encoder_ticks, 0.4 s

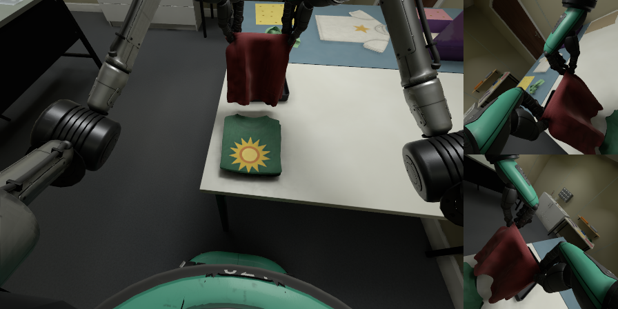R joints 63 17 -29 81 45 -78 -4, 651 -76 1035, 14 9 -99, 81 57 16, 2, tips 14 38 125, 16 57 126, 3 53 127, -13 47 122, -27 49 109. L joints 63 15 -28 81 43 -78 -3, 650 65 1037, 14 -10 -98, -81 56 -18, 3, tips 15 -35 124, 21 -54 127, 5 -53 127, -13 -47 122, -28 -49 109. Torso joints 257. Base. Head 6 51. Camera 121 8 1297, 53 7 -84, 11 -99 -1
2770,2238,1715,2967,2560,1159,1999,2,14,38,125,16,57,126,3,53,127,-13,47,122,-27,49,109,2761,2218,1725,2975,2533,1158,2011,3,15,-35,124,21,-54,127,5,-53,127,-13,-47,122,-28,-49,109,257,0,0,2048,2120,2629

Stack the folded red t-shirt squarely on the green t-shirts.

2761,2229,1709,2922,2555,1202,1972,0,19,69,110,19,37,118,5,40,120,-13,47,122,-27,50,109,2752,2210,1720,2932,2528,1202,1985,0,19,-67,110,19,-30,116,5,-42,121,-13,-48,122,-28,-49,109,257,0,0,2048,2120,2629
